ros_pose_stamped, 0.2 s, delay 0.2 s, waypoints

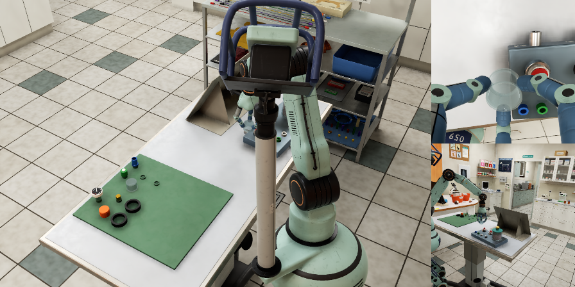R 464 -80 125, 0 0 -100, -19 -98 0, 35, tips 0 -24 146, 23 13 146, -22 13 147. Base. Camera -721 733 1225, 67 -37 -64, -49 -87 0
pose: {position: {x: 0.4635, y: -0.0800, z: 0.1247}, orientation: {x: -0.995, y: 0.098, z: 0.002, w: 0.001}}
gripper: {position: 0.0350}
thumb: {thumb_x: 0.0000, thumb_y: -0.0243, thumb_z: 0.1465}
index: {index_x: 0.0226, index_y: 0.0132, index_z: 0.1461}
middle: {middle_x: -0.0223, middle_y: 0.0134, middle_z: 0.1466}
base: {forward: 0.0000, left: 0.0000, turn_left: 0.000}

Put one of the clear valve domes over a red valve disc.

pose: {position: {x: 0.5086, y: -0.2143, z: 0.1197}, orientation: {x: -0.995, y: 0.102, z: 0.001, w: -0.004}}
gripper: {position: 0.0212}
thumb: {thumb_x: 0.0000, thumb_y: -0.0140, thumb_z: 0.1425}
index: {index_x: 0.0104, index_y: 0.0063, index_z: 0.1412}
middle: {middle_x: -0.0084, middle_y: 0.0047, middle_z: 0.1406}
base: {forward: 0.0001, left: -0.0004, turn_left: 0.000}
